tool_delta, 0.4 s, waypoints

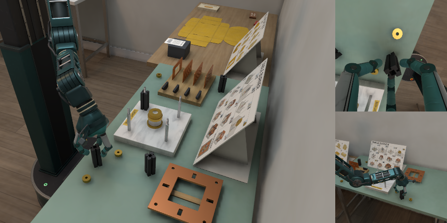R -200 693 661, 0 100 0, -82 0 58, 45, tips 0 -31 152, 27 15 152, -26 15 153. Base. Camera 768, 3 62 78, 100 -5 0

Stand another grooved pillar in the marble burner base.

R500500500500500500489t500506500i496498500m506496500 B500500500
